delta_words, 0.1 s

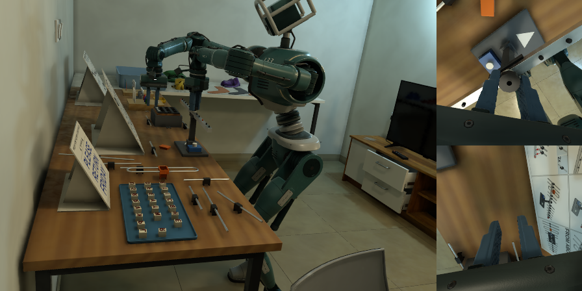R -250 355 1657, -1 100 1, -96 0 -29, 23. L -60 325 1530, 0 100 1, 51 -1 86, 26. Base. Camera 509, 3 30 95, 99 -11 0

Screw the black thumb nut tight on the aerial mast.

R right 0 L right 0 cw 29 close 26 B500500500
